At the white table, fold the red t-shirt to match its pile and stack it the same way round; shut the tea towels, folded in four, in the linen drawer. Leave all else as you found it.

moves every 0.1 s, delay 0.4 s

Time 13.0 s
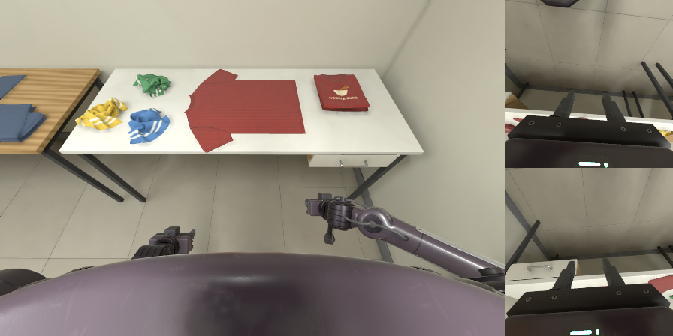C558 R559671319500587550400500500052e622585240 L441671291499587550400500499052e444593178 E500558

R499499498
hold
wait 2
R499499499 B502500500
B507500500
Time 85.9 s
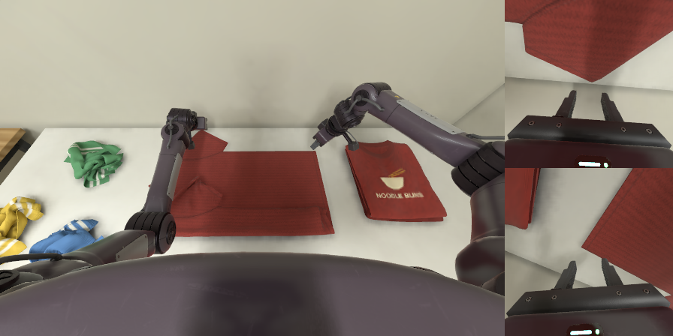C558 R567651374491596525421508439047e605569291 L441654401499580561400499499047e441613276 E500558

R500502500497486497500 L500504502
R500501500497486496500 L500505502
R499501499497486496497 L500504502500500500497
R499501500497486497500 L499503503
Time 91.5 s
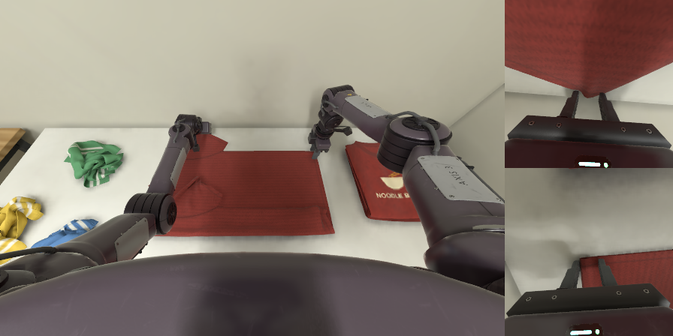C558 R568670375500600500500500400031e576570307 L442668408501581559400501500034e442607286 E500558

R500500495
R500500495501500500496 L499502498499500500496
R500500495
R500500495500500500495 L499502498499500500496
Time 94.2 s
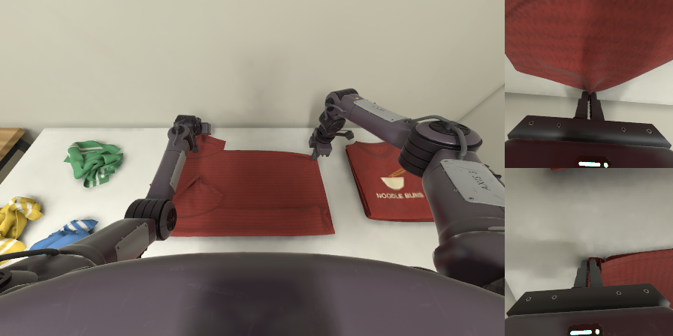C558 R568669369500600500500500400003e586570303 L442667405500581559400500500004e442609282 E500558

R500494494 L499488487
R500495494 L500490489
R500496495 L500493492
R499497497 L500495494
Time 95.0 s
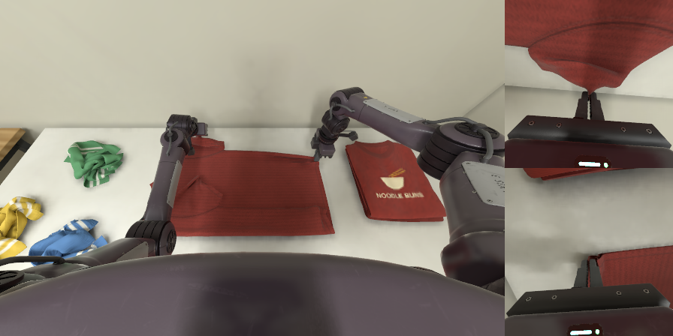C558 R568665365500600500500500400003e593568301 L442657395500581559400500500004e441616272 E500558

hold
hold
R500500499
R500500500
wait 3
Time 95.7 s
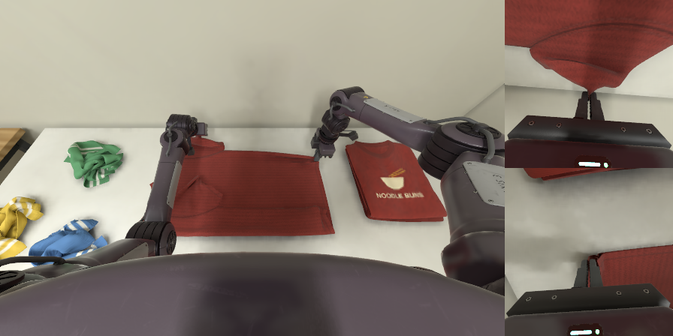C558 R567664365500600500500500400003e593568301 L442657395500581559400500500004e441616271 E500558

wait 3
R500497499 L500496497
R499496498 L500491495
R499494498 L499486492
R500492498 L499483490
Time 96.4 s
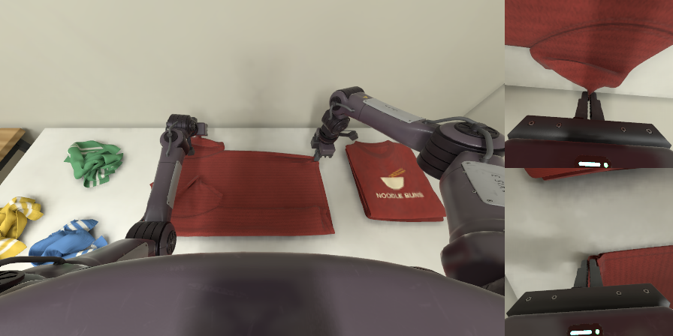C558 R568665365500600500500500400003e593568301 L442657395500581559400500500004e441616271 E500558

R500490497 L500479488
R500489496 L500475487
R500489495 L499474486
R500489495501500500500 L499474485
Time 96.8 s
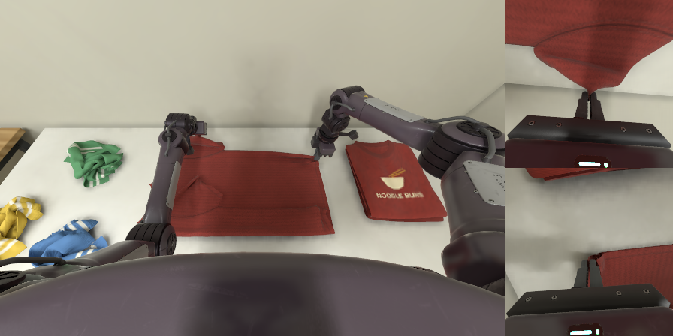C558 R567663365500600500500500400003e593567301 L442653393500581559400500500004e441617270 E500558

R500489494503500500500 L499476482
R499490493503500500500 L500479480501500500500
R500492491503500500500 L500480478
R500493491504500500500e511495493 L499481477501500500500
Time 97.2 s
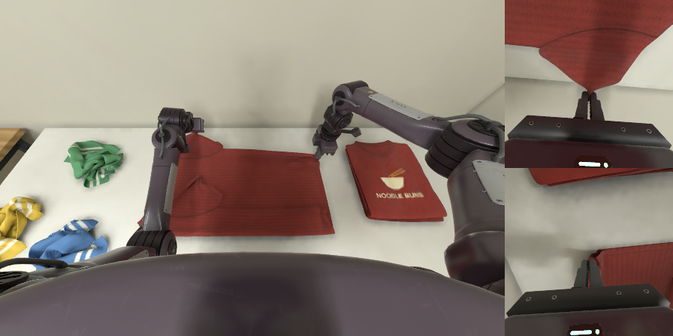C558 R567659364500600500500500400003e595566300 L442643388500581559400500500004e442618266 E500558

R499494491504500500500 L499481478501500500500
R499494492505500500500 L499481478502500500500
R500496491506500500500 L499483476502500500500
R500496491506500500500 L499485474502500500500
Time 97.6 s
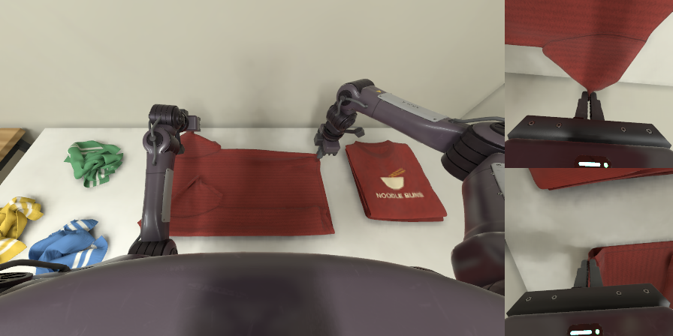C558 R568655362500600504500504400003e601564296 L442634380500580560400500500004e443620261 E500558

R499497491506500500500 L500488473503500500500
R499497492506501500500 L500491473503500500500
R499497493505500500500 L499493476503500500500
R499497494505500500500 L499495481503500500500
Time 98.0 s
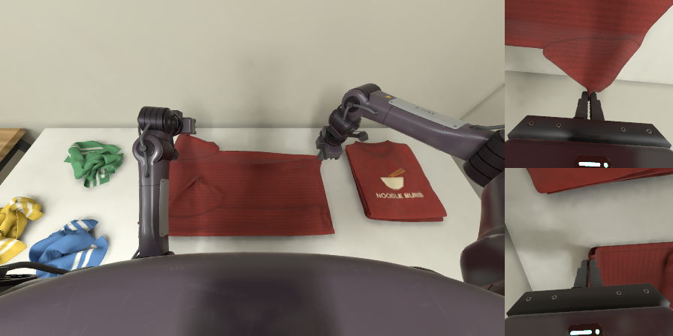C558 R568653358500599512500512401003e607563291 L442626370500579562400500500004e445622254 E500558

R499499495504500500500 L499497486
R499499496 L499497489501500500500
R500499498501500500500
hold
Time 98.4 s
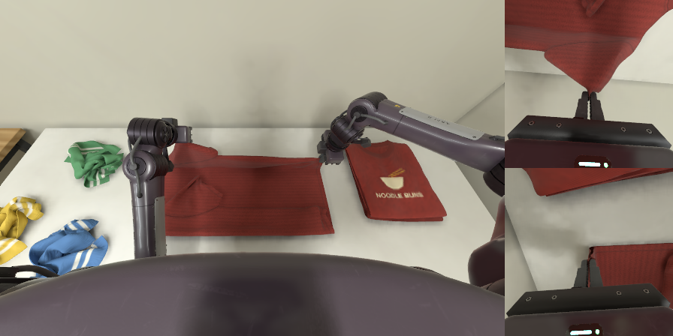C558 R567652356500598520500520402003e612563287 L442621359500576565400500500004e446624244 E500558

hold
R499499499
hold
L499499498
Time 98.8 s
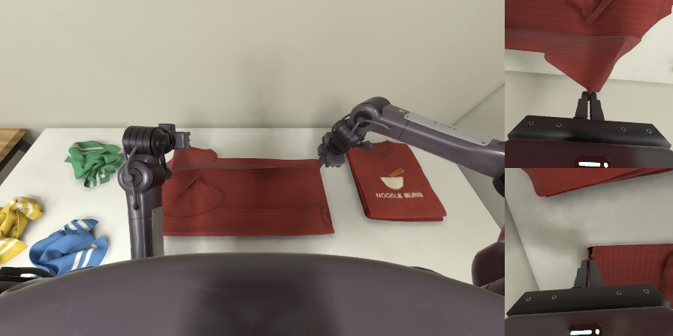C558 R567652354500597524500524403003e614563284 L442620355500574567400500500004e447624239 E500558

hold
hold
hold
hold
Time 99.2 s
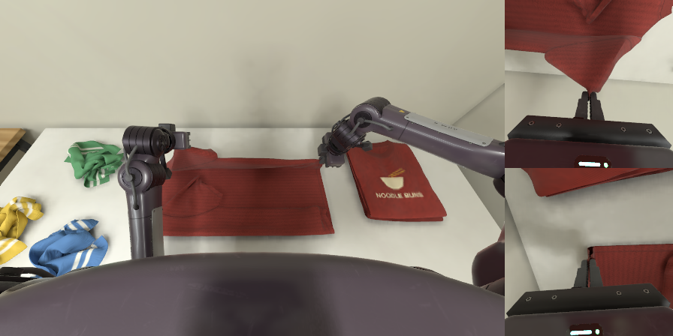C558 R567652354500597524500524403003e614563284 L442621355500574567400500500004e447624239 E500558

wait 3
R499500498501500500500 L499502497
R499501497502500500500 L499506494501500500500
R500502496503500500500 L499509490
R500502495504500500500 L499512488502500499500
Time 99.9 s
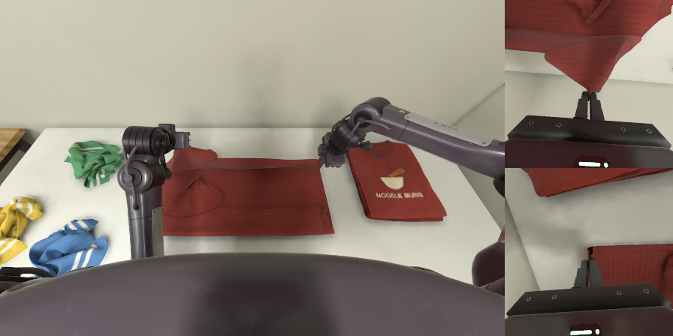C558 R567652354500597524500524403003e614563284 L442620354500574567400500500004e447624239 E500558

R499503494506500500500 L499515485502500499500
R499504493506500500500 L499518483502500500500
R500504493506500500500 L500519483503500500500
R499504493507500500500 L499519483503500500500
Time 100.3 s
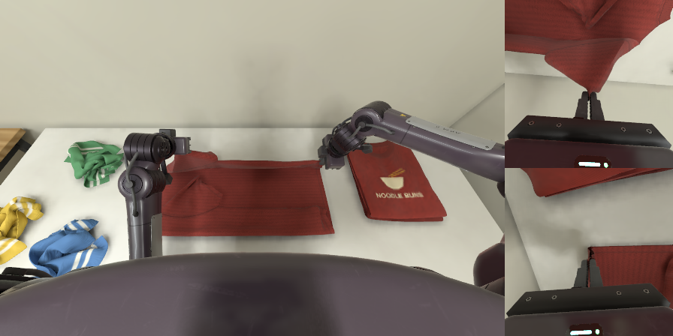C558 R568653353500596527500527404003e615563283 L442624352500574568400500500004e447624235 E500558

R499505493507500500500 L499519482502500500500
R499505493506500500500 L499519482502500500500
R499505493506500500500 L499519483502500500500
R500504493507500500500 L499520483502500500500
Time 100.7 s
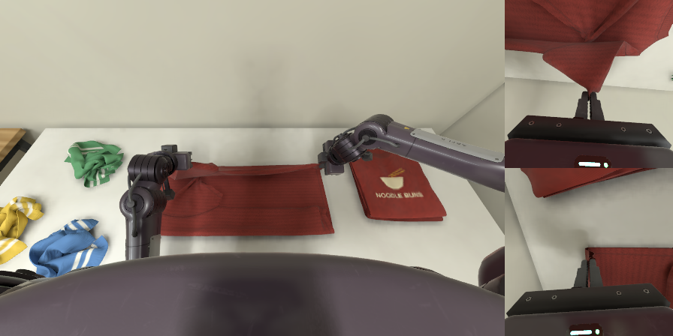C558 R567655351500594535500535406003e618564278 L442632345500571570400500500004e447622222 E500558

R499505493506500500500 L499520482502500500500
R499505493506500500500 L500519482502500500500
R499506493506500500500 L500519482502500500500
R500506493505500500500 L499520482
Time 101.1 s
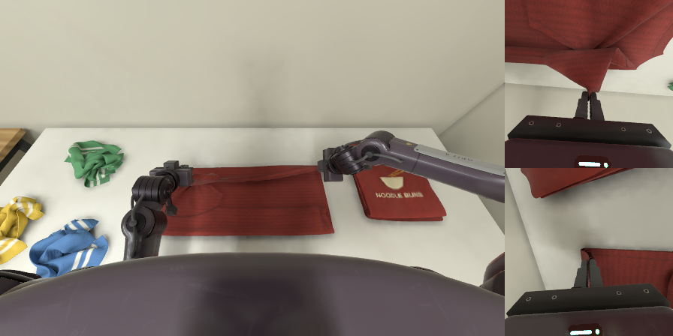C558 R567657348500590544500544410003e621564273 L442640338500569573400500500004e445618210 E500558

R499506493505500500500 L499520482501500500500
R499506494505500500500 L499519482501500500500
R499506493505500500500 L499519482502500500500
R499505493505500500500 L499519482
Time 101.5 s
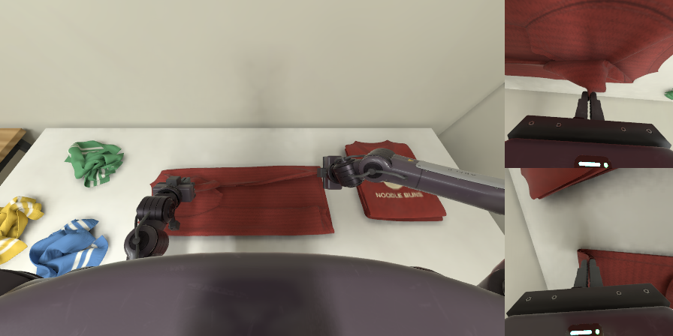C558 R567660346500586551500551414003e623565269 L442649330500567574400500500004e445613200 E500558

R499505494504500500500 L499517484
R499504496504500500500 L499513487501500500500
R500503496503500500500 L499510491
R500501497502500500500 L499507493
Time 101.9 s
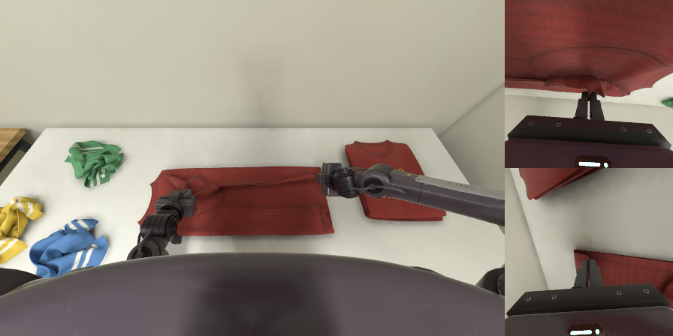C558 R567663343500582557500557418003e624566266 L442658323500565576400500500004e445608193 E500558

L499503496
hold
hold
R499499499
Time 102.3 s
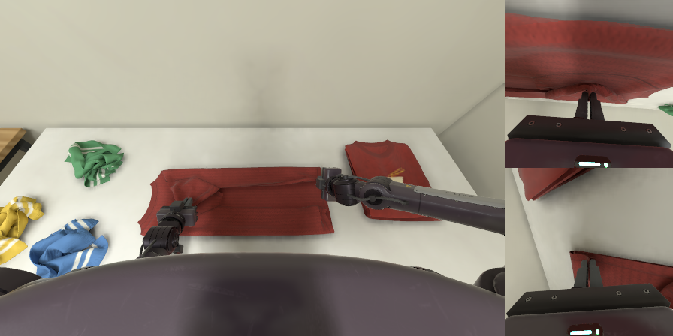C558 R567665342500579561500561421003e624567265 L442663318500564576400500500004e445605189 E500558

hold
R498499499 L499500499
hold
L499500500
hold
L499500499
hold
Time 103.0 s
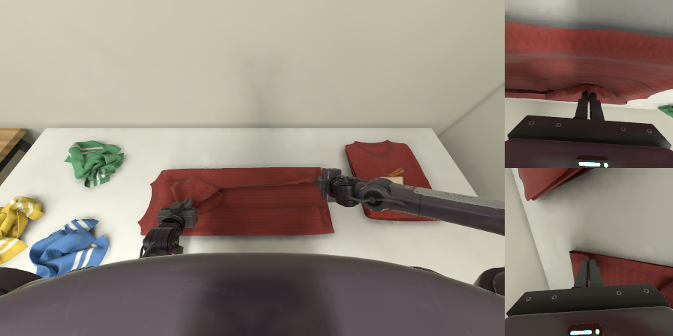C558 R567665341500579561500561421003e624567264 L442664318500564576400500500004e445605188 E500558

L499500497
R499499498 L499500496501500500500
R499500497 L499499494
R500500496 L499499492501500499500
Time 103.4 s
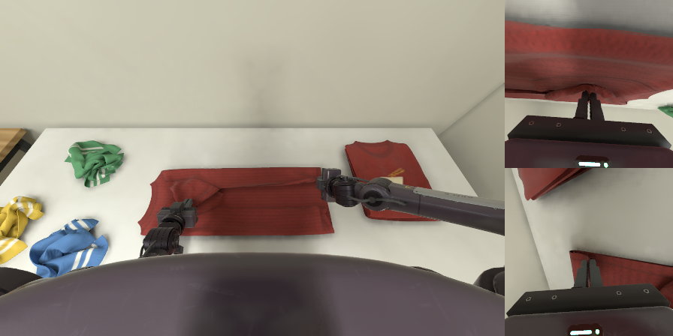C558 R567665341500579561500561421003e624567264 L442664318500565576400500500004e445605188 E500558

R500499495 L499499490502500499500
R499499495 L499499488
R499499495 L500499489501500500500
R499499496 L500499492501500500500
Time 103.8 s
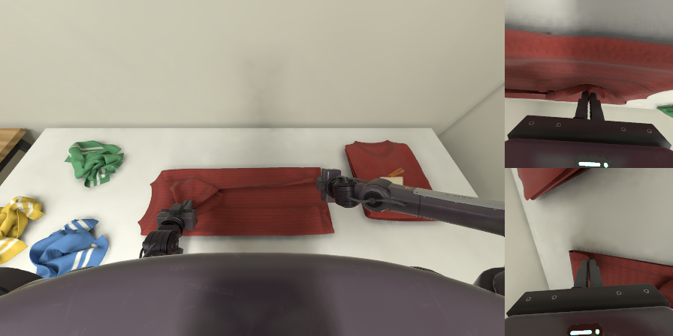C558 R567666341500579561500561421003e624567264 L441664316500564577400500500004e445604187 E500558

R499500497 L499499494501500500500
L499499495
R499499499
hold
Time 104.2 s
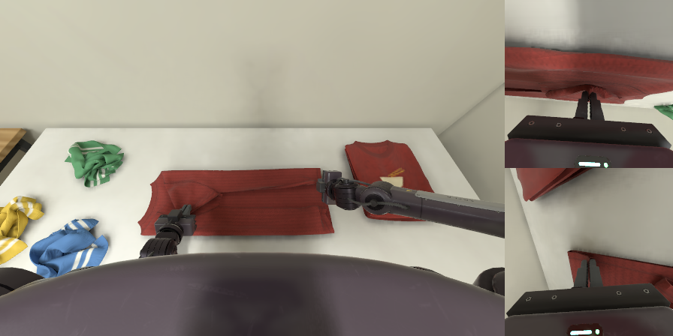C558 R567666339500579561500561421003e625567264 L442664312500562578400500500004e445600184 E500558

L499500499
hold
R499499499500500500510 L499500499500500500510
R499498499500500500508 L499500498
R499497498501500500518 L499500497500500500524
R499496498 L499499496
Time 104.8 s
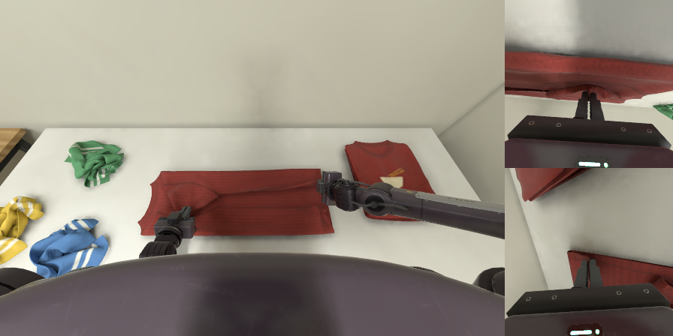C558 R567666338500579561500561421003e625567263 L441664310500562579400500500004e445598182 E500558

R499495496500500500512 L500499495501500500517
R499494495 L500498494
R500496493 L499498493500500500500
R500497492 L499497493499500500500
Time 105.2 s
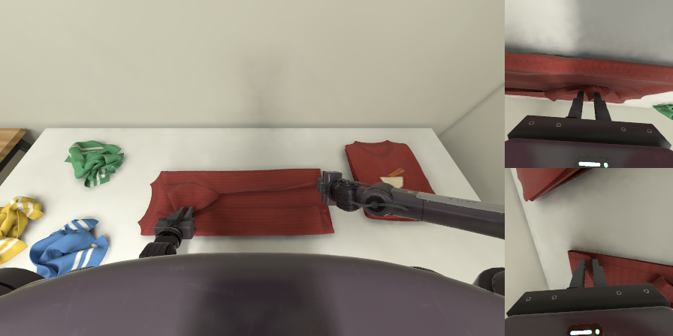C558 R567665338500579561500561421013e625567263 L441664310500562579400500500026e445598182 E500558

R499497492 L499497493498500500500
R499495491 L499496492497500500500
R500494488500500499503 L499495490496500500504
R501491486497500499500 L499492490494500500500
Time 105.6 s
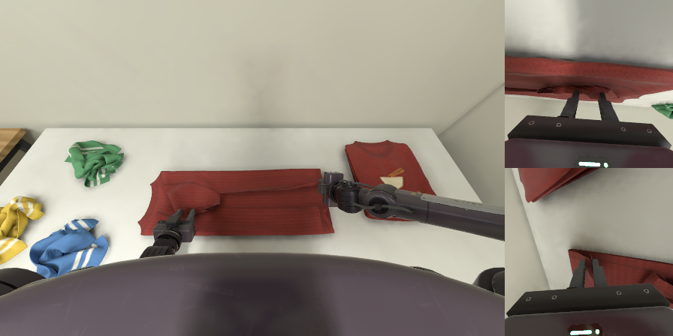C558 R567664336500579561499561421019e626566261 L441663307500562579400500500036e445596180 E500558

R501488485494500500504 L499490491491500500500
R502485487492500501500 L499488495490500500500
R503485488490500500504 L499487498489500500500
R504483490489500500500 L500486500489500499500
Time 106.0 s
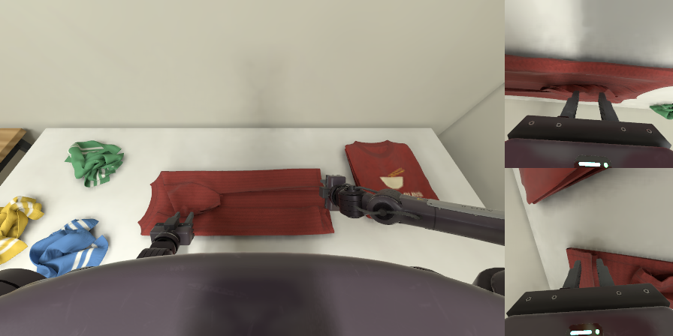C558 R567662331500580561500561420028e627564259 L441661304500566575400500500036e445593178 E500558

R504483490488500500500 L499486500489500499500
R503485490490500499500 L499488499490500500500e502514511
R502487491492500499504 L499490499492500500500
R502490494493500500500 L499492499494500500500
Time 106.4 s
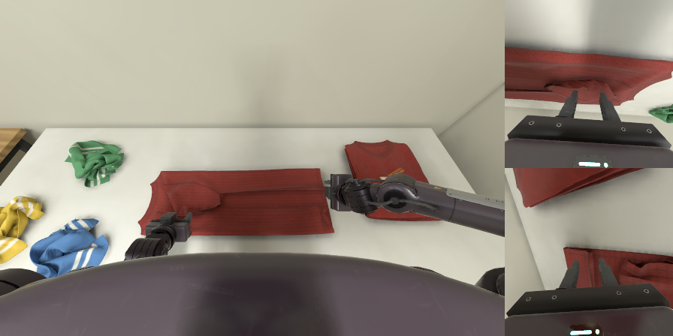C558 R569655326500587550500550413036e629560256 L441656302500577564400500500040e445593179 E500558

R502493496495500500500 L499494499496500500500
R501496497 L499497499498500500500
hold
hold
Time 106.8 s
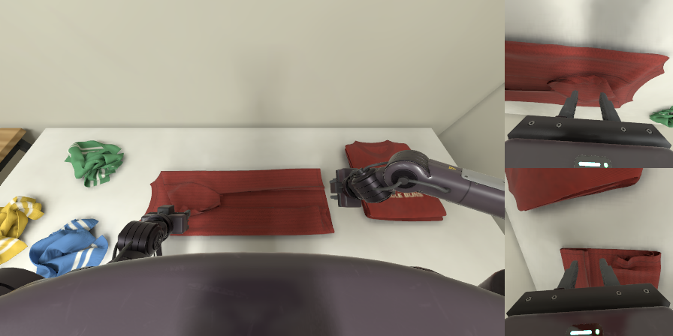C558 R570649323500593537500537407040e629557256 L441650302500585553400500500040e445599183 E500558

L499499499500500500500
hold
hold
hold
R499497499e499496502 L499498499
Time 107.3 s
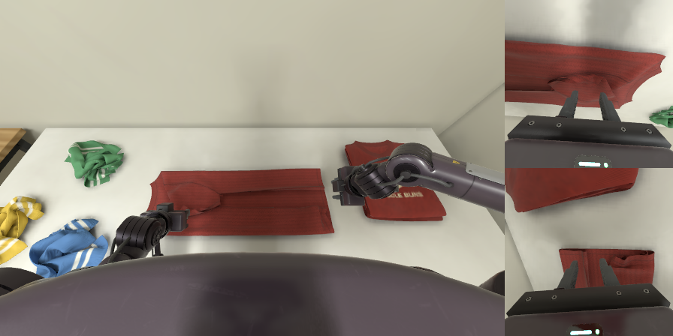C558 R571648322500594534500534406040e629557257 L441649302500586550400500500040e447601185 E500558

R499491499e499490503 L499492499e499493501
R499483499e500484502 L499484499e499486501
R499479499e500481501 L499480499e500482501
R499480499e500481501 L499481499e500481501
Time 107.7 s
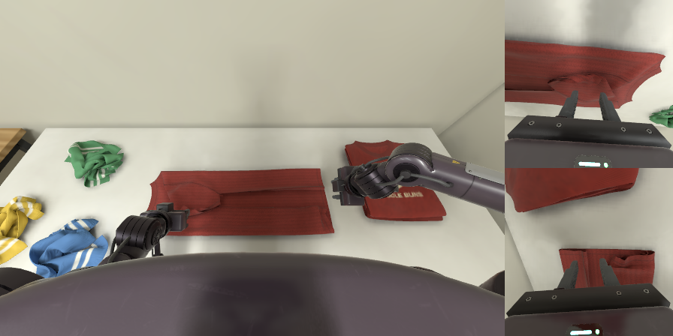C558 R571648322500594534500534406040e629557257 L441649302500587550400500500040e446601185 E500558

R499485499e499485502 L499486499e499484501
Le499492501
hold
hold
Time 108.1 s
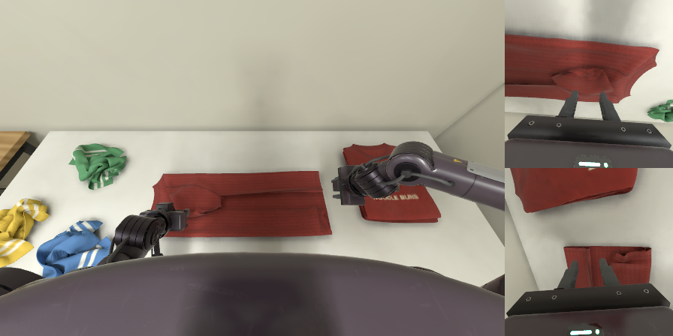C558 R571647322500594535500535406040e629557257 L441648302500587550400500500040e446602185 E500558

hold
hold
L499499499 B500499499
B499491492
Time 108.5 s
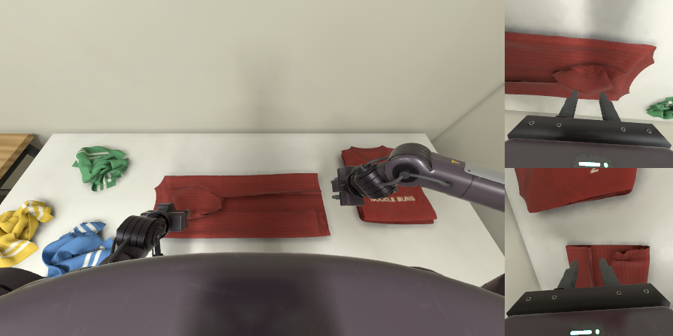C558 R571648322500594534500534406040e629556258 L441650302500587550400500500040e446601185 E500558

B496478481
B494465471
B492457464
R506501497 B492454461
B492456462
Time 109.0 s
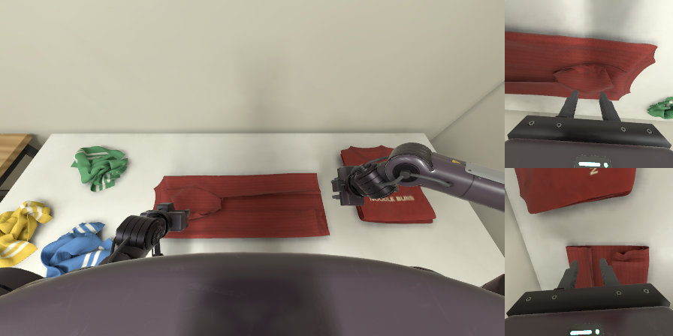C558 R571648322500594534500534406040e630556257 L442650302501587550400500500040e448601185 E500558

B494465469
B496477480
B498491492
hold
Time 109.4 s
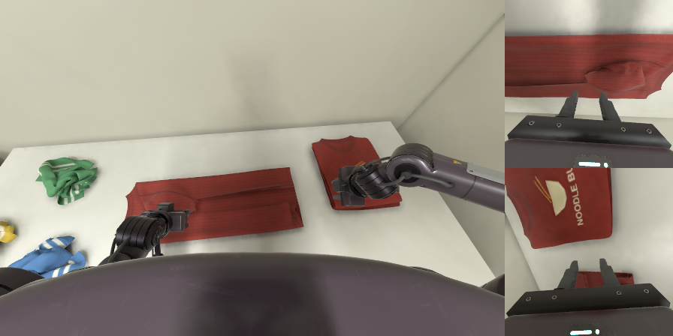C558 R571648322500594534500534406040e628556257 L441649302500587550400500500040e445601184 E500558

hold
hold
hold
hold
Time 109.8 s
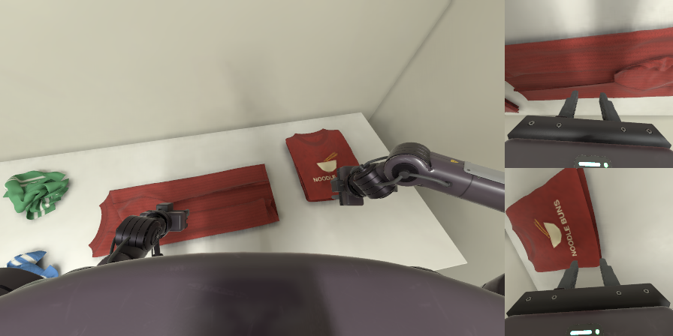C558 R569648322499594535500535406040e626556259 L440649302500587550400500500040e445601185 E500558

hold
hold
hold
hold
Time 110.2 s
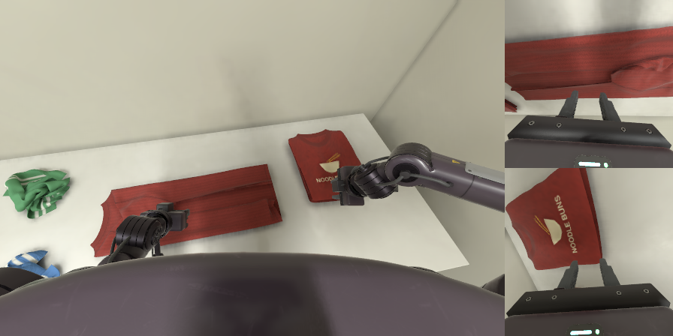C558 R571648322500594534500534406040e630556257 L442649302500587550400500500040e447601185 E500558

R498499499500499500500 L501500500500502501500
R497500498499497499500 L503499502499505502500
R495500497499495499500 L505499504499508504500
R492501498499493499500 L507499506499510505500
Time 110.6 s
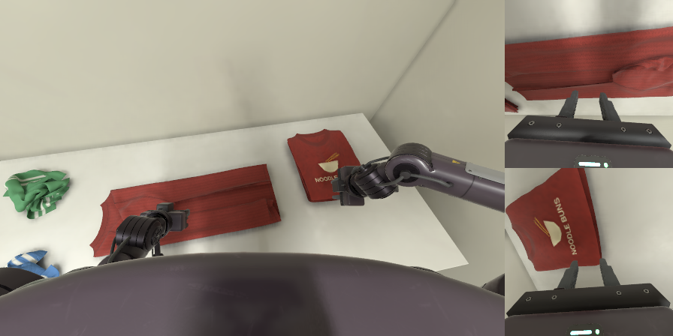C558 R571648322500594534500534406040e629556257 L441649302500587550400500500040e446601185 E500558

R490501497498492498500 L509499507498512506500
R489501497497491498500 L510499508497514507500
R489501497497490498500 L511499509497515508500
R489501497498489498500 L512499509497516508503
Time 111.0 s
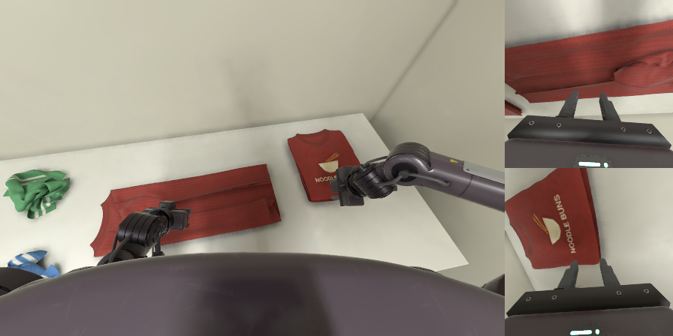C558 R570648322499594533504533406040e628556258 L443649304501587549400496507040e441603186 E500558

R489501496498490498500 L511499508497515508500
R489502496497490499500 L511499508498515508500
R489502496497490498500 L511498508498516508500
R489501497498490498503 L512499508497516507500
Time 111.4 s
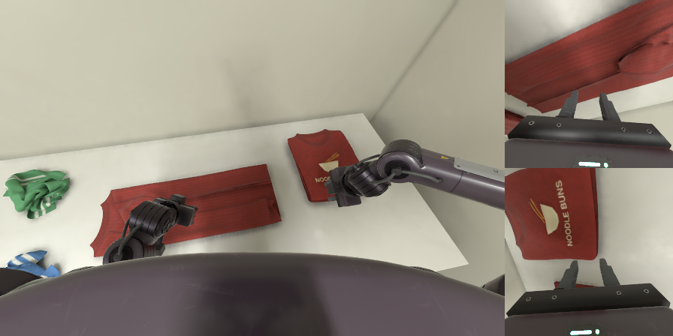C558 R566649321497596529518529406040e627558262 L448649307501589546405487528040e429607194 E500558

R490501497498490498500 L512499509497515507500
R490501496497490498500 L512499509497515508500
R489501496497490498500 L511499509498515508500
R488502497498490498500 L511499509498515507503
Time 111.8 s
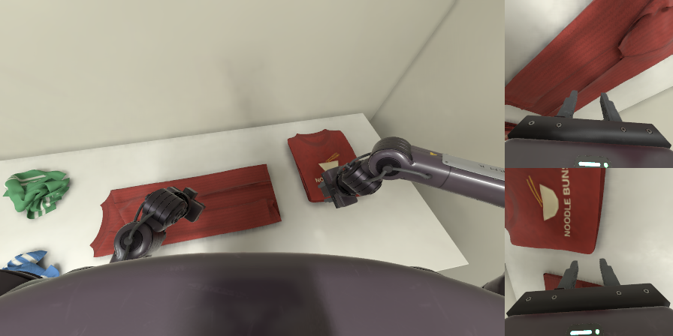C558 R561650319496597525534525409040e625559267 L453648311500591542417477550043e423613204 E500558

R489502497498490498500 L511498508497516507500
R490501496497490498500 L512498508497516508500
R489501496497490499500 L512499509498515508500
R489501497498490499500 L511500509498515508500
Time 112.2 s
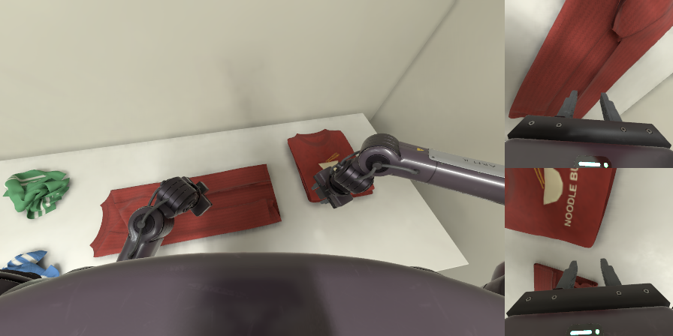C558 R557651318495598521548520415043e623561271 L458648316498592538434470569043e425617214 E500558

R489501497498490498500 L511501509498516507500
R489501497498490498500e490499515 L511501509498516506500
R489502496497490498500 L512501510498516505500
R489502496497490498500 L512502510498516505500
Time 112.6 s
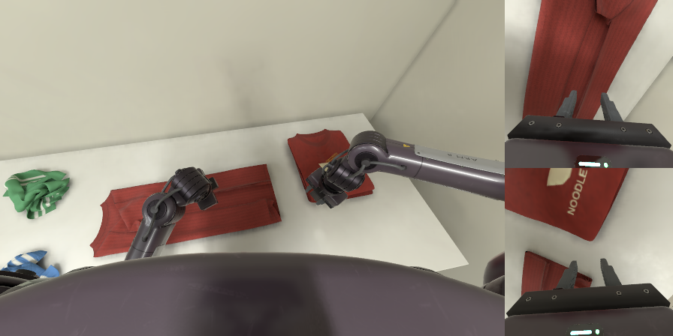C558 R552652317494599516561516422043e620562276 L463648320495594535456467583046e428621224 E500558

R489501496498490498500 L511502510499516505500
R489501496498490498500 L511502509499516505500
R489502496497490498500 L511502509499517505500
R489502497497490498503 L511503510499517506500
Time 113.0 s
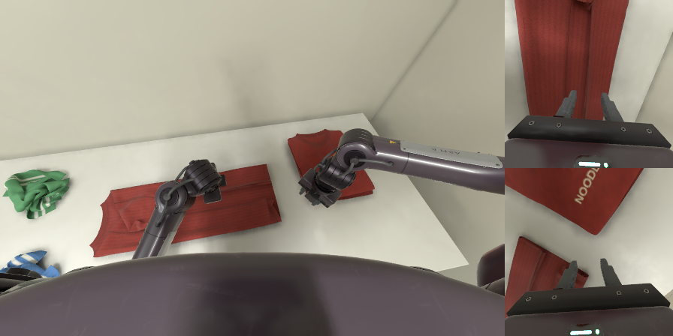C558 R548653316495599511573511432043e616562282 L469648325494594533481466592046e432623232 E500558

R489502497498490498500e488497514 L512503510499516506500
R489502497498490498500e486493516 L512502510499516505500
R489502497497490498500e485494516 L511502510499517505500
R490502496497490498500e486496514 L511503510499516505500
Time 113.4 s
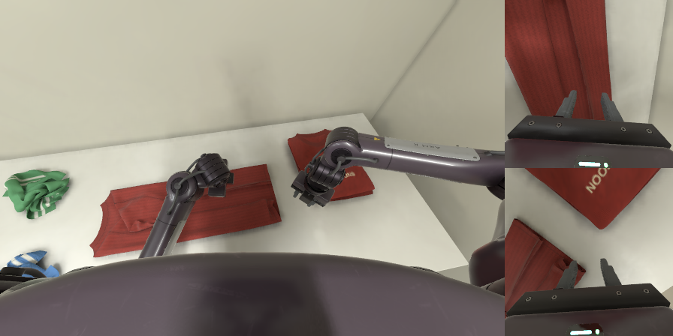C558 R543654315497600507583507444043e612564287 L474650329495594532508468594046e436624238 E500558

R490502496498490499500e487498511 L511502510499516505500
R489503497499489499500e488499510 L511502509498517505500
R489504497500489500500 L512502509498517505500
R490505497500490500500 L512502510499516505500
